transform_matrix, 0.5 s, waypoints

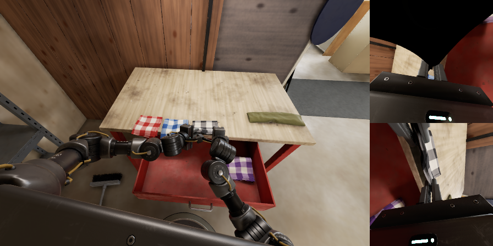R 562 -58 877, 81 8 -58, 57 6 82, 5. L 554 36 875, 77 -39 -51, -57 -6 -82, 14. Base. Camera 126 14 1459, 63 12 -77, 18 -98 0
right matrix: -0.100 0.574 0.812 0.562 0.995 0.061 0.080 -0.058 -0.004 0.816 -0.578 0.877; gripper: 0.005
left matrix: -0.290 -0.573 0.767 0.554 -0.917 -0.062 -0.394 0.036 0.273 -0.818 -0.507 0.875; gripper: 0.014
base: 0.000 0.000 0.000

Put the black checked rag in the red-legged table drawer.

right matrix: -0.103 0.810 0.577 0.556 0.995 0.085 0.059 -0.091 -0.002 0.580 -0.815 0.960; gripper: 0.007
left matrix: -0.185 -0.809 0.558 0.547 -0.905 -0.081 -0.417 0.003 0.382 -0.583 -0.717 0.958; gripper: 0.007
